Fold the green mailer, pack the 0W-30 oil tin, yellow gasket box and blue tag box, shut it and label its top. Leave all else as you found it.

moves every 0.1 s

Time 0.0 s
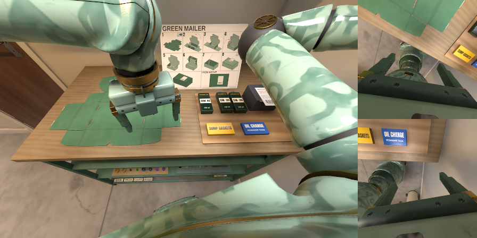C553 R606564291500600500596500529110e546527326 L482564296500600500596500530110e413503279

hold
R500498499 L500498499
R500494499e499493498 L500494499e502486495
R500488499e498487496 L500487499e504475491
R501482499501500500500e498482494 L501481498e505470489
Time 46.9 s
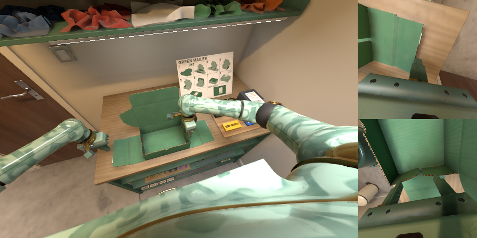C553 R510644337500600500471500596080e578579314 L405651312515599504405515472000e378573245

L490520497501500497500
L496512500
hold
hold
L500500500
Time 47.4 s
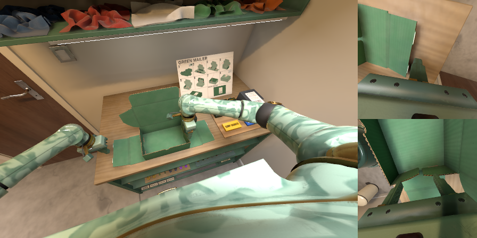C553 R510644337500600500471500596079e578579314 L403655312517598505406518472000e379576244

hold
hold
hold
L506513503
L512523504
L512519504
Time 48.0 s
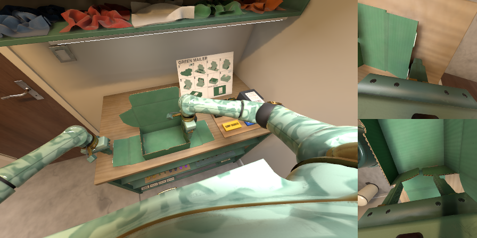C553 R510644337500600500471500596079e578579314 L405659312517598505406517472000e381578245

L509506503500500499500
L507493503502500494500
L509484503504500490500
L514478505506499488500
L519475506507499490500
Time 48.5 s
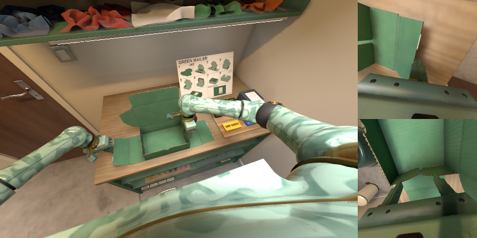C553 R510644337500600500471500596079e578579314 L411656314528595510408530473000e380578243

L523476508508498495500
L525480508509496500510
L521489508510496504500
L515497507510496507535
L509497505509496507500
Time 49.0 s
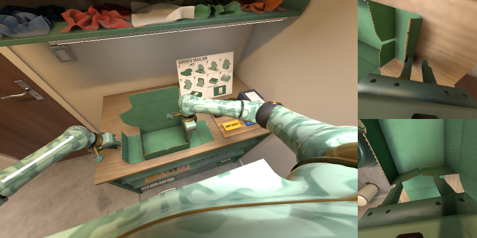C553 R510644337500600500471500596079e578579314 L421647318526593528409533474035e379578239

L507493504509496505530
L510488504509497503500
L518484506508498500516
L530488509506499497500
L539494513504499495500
